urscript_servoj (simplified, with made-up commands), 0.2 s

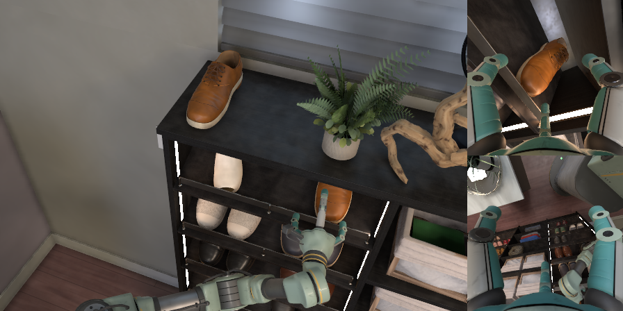R joints 160 37 -107 92 -98 153 85, 302 -218 1503, 0 0 -100, 0 100 0, 142, tips 0 -82 147, 71 41 147, -71 41 147. L joints 75 1 -36 82 83 135 -6, 676 230 1422, 61 79 -5, 0 6 100, 128, tips 0 72 147, 62 -36 147, -62 -36 147. Torso joints 491. Camera 118 -367 2396, 31 64 -70, 91 -41 3
right: servoj([2.7853, 0.6499, -1.8714, 1.5992, -1.7052, 2.6648, 1.4774])
right: rq_move(0)
right: set_thumb([0.000, -0.082, 0.147])
right: set_index([0.071, 0.041, 0.147])
right: set_middle([-0.071, 0.041, 0.147])
left: servoj([1.3051, 0.0126, -0.6290, 1.4301, 1.4541, 2.3479, -0.1118])
left: rq_move(26)
left: set_thumb([0.000, 0.072, 0.147])
left: set_index([0.062, -0.036, 0.147])
left: set_middle([-0.062, -0.036, 0.147])
set_torso([0.491])

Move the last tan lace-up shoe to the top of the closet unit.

right: servoj([2.7862, 0.6505, -1.8708, 1.6002, -1.7046, 2.6654, 1.4781])
left: servoj([1.3669, 0.0114, -0.6789, 1.2584, 1.6035, 2.2393, 0.0834])
left: set_index([0.062, -0.036, 0.146])
